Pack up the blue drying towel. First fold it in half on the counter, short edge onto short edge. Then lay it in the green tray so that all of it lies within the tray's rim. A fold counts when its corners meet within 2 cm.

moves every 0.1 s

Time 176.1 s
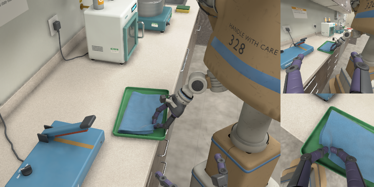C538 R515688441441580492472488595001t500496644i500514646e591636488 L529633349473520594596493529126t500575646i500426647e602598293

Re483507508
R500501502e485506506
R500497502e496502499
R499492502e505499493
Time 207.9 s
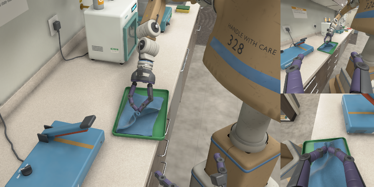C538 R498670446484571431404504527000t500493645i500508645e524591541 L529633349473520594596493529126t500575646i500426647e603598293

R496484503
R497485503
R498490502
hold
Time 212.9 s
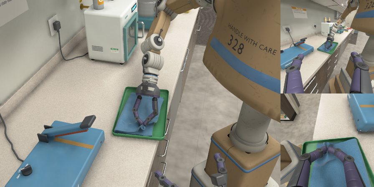C538 R504682438484571431404505526000t500493645i500508645e530608536 L529633349473520594596493529126t500575646i500426647e603598293

R507507496
R506506497
R505503498
Ri500465476
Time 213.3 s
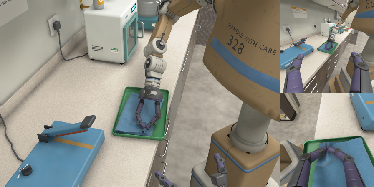C538 R506685437484571431404504526000t500493645i500508645e532611534 L529633349473520594596493529126t500575646i500426647e603598293

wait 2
Rt500525485i500467478
R502499500500500501500t500508494i500484491
R503498500t500480501i500515501
R504497499t500466501i500534502
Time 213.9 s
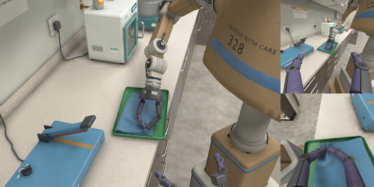C538 R506685437484571431404504526002t500489645i500508644e533612535 L529633349473520594596493529126t500575646i500426647e603598293

R504497499500500501500t500463501i500539502
R504497500t500478500i500527501
R504495500t500493499i500511499
R503491500i500502500
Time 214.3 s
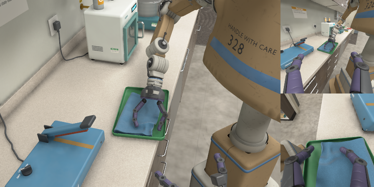C538 R508684437483571431404503527071t500455646i500543647e533611535 L529633349473520594596493529126t500575646i500426647e603598293

R502484500
R501478503500499501500
R500478511499498501500
R498481520497497501500
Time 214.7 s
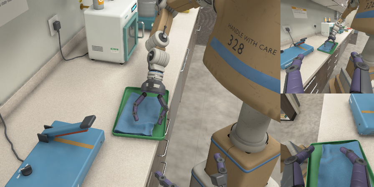C538 R508676438484570431403502525071t500456646i500544647e530604538 L529633349473520594596493529126t500575646i500426647e603598293

R497485527496496502500
R497488531495495502500
R496489533495494502500
R496490532495494502500
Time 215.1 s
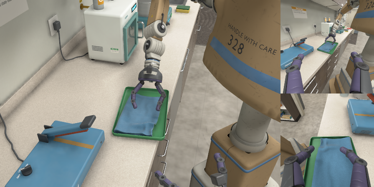C538 R506671451487566426402502518071t500456646i500543647e524585542 L529633349473520594596493529126t500575646i500426647e603598293

R497491528496495502500
R498492523496496502500
R499495514
R500497506
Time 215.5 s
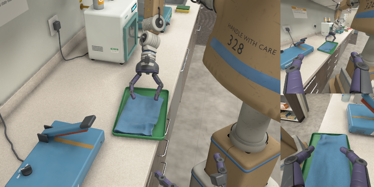C538 R505668460491562422401501512071t500456646i500543647e517574540 L528633349473520594596493529126t500575646i500426647e603598293

hold
hold
R502508506499501501500
R503517513498503501500
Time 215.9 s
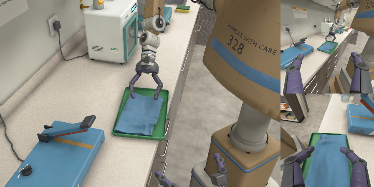C538 R505669462490561421401500513071t500456646i500543647e518575540 L529633349473520594596493529126t500575646i500426647e603598293

R503521516498504501500
R503522517498503501500
R503521514498503500500
R502518511498503500500
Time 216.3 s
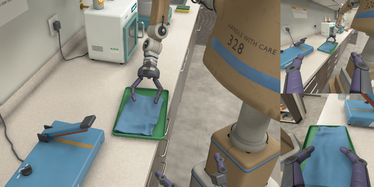C538 R505679468486558420402500518071t500456646i500543647e527585544 L529633349473520594596493529126t500575646i500426647e603598293

R502516506
R502515503
R501514501
R501512501
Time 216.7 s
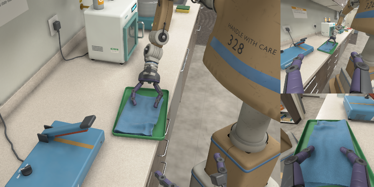C538 R505686470484557419402500519071t500456646i500543647e532593544 L529633349473520594596493529126t500575646i500426647e602598293

R501507500
hold
R502500503501499500500
R502500505501497500500
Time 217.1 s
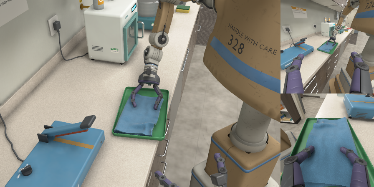C538 R505688470485557419402500519070t500456646i500543647e533595544 L529633349473520594596493529126t500575646i500426647e602598293

R502500507500496500500
R502500507500496500500t500501501
R502500507501496500500i500499500
R502500507501496500500
